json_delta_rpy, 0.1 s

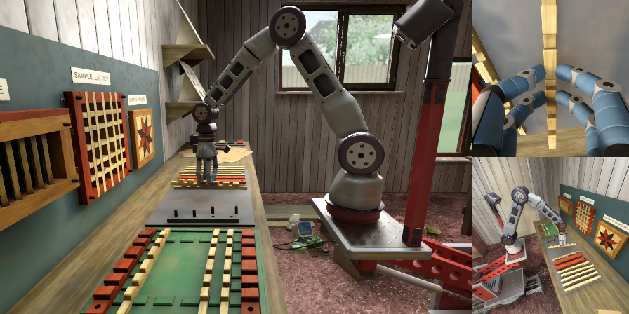R 771 -153 932, 0 0 -100, 21 98 0, 9, tips 18 -12 146, 18 13 146, -18 13 146, -18 -12 146. Camera 657 808 1245, 1 -97 -23, -100 -1 0

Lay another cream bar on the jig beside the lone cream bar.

{"arm": {"position": {"x": 2.9, "y": 22.5, "z": -0.1}, "rotation": {"roll": 0.2, "pitch": 0.0, "yaw": -4.0}, "grip": 0.00}}
